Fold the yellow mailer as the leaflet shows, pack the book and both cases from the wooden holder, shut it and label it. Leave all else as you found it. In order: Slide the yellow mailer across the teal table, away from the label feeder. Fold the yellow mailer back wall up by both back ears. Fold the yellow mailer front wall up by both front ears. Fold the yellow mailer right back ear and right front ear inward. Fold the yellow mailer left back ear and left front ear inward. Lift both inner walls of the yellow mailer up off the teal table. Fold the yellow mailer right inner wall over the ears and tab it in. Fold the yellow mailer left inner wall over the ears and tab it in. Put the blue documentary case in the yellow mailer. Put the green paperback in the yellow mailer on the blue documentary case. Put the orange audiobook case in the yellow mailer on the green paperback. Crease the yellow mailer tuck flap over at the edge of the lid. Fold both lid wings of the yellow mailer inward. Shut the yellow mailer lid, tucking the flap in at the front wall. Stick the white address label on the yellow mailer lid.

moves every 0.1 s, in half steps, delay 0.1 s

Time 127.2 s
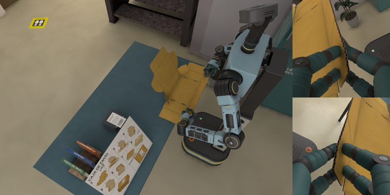C558 R611828503455549426413459526000t519494631i519507630m481508631r481494629e698765517 L566828421539549578569541440000t519507629i519494630m481493630r481506630e606767348

R485494511469522466500 L483496506487478456500
R487496510471526465500 L485498505487474458500
R488498508473528465500 L488498502486472460500
R490498509475530466500r500524485 L490500503483472461500
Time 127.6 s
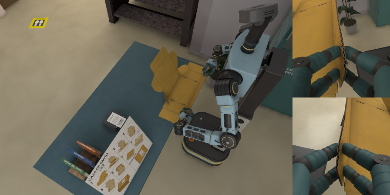C558 R609828504454546424411478540000t519494630i519507630m481508631r481494629e696766519 L564828423540546579581522446000t519507629i519494630m481493630r481506630e604769349

R491498507477530465500 L490498503483470463500
R491498507478530463500 L490500503481470462500m500530480r500473482
R491498507479528461500t500520489m501469480 L490500503478472463500
R491498507482526460500 L491500501478474463500t500485492r500474483
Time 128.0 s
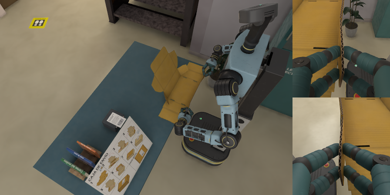C558 R607828505451546426417500555000t519494630i519507630m481508631r481495629e696766519 L563827423536546581591500459000t519507629i519494630m481492631r481505630e604769349

R491496507482526458500 L490498503476476464500
R491496505483524457500 L490498503474476464500
R493496506485524457500i501472481m501468479r501523486 L492498503471476465500
R492496503487524456500 L492498503471476465500
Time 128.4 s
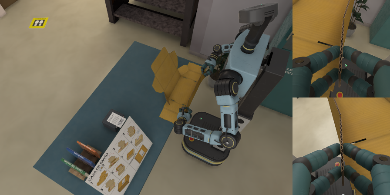C558 R606827506452550428429526565000t518495630i519507631m481508631r481495629e695765521 L561827424535550579593474475000t519506629i519494630m481492631r481505630e603768348

R492496503487524456500 L492498503470476466500
R492496503490524455500 L492496503468476468500
R490496504491524453500 L493496506465476469500
R490496504493522454500 L493496506464478471500
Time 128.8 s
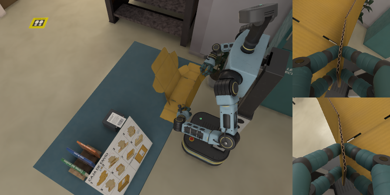C558 R604827506456557430446546571000t518495630i519507631m481508631r481496629e695764524 L560827425535557574589454493000t519506628i519493630m481492631r481505629e601768347

R488496504495522453500t500519490i501471480m501467478r501521486 L493496508464478471500m501531478r501475484
R488496502495520453500 L492496510464480472500
R487496501497520454500 L492496510462480472500
R487496501498518452500 L491496511461482474500
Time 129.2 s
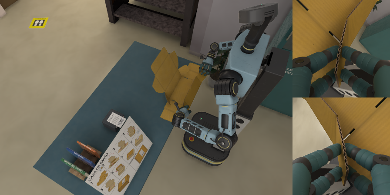C558 R603827506463564433465557574000t518495630i519508631m481509632r481496628e693763528 L559827426537564567581443511000t519506628i519493631m481492631r481505629e598768346

R485498500498518452500m501468479r501521488 L491496511461484474500
R487498501498514456500 L491496511464486477500t500487494i501529481m501531479r501476485
R496498500501506481500i501470480m501467478r501520488e484498517 L497498503484494491500
R505498498501498509500 L504498495509502506500
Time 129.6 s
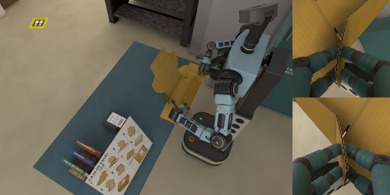C558 R601826506474571435488564576000t518495630i519507631m481509632r481496629e687764533 L558826428541572556570436531000t518506628i519494630m481492631r481505629e590769348

R516500498502492533500 L511500489527510518500i501528481m501532477r501476485
R519502497501488539500t500518491m501466477r501520488 L514500486534512522500
R514500497501490530500 L509500489527510519500
R507500499
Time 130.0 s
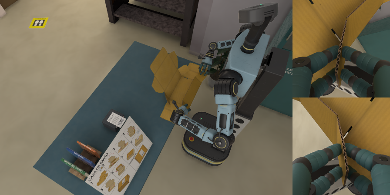C558 R603826506465566434472560575000t518495630i519508631m481509632r481496629e692762531 L559826427537566565578440517000t518506628i519493631m481492631r481505629e596767346

R502500501
hold
R500500500500502500500 L500500500
R502500501
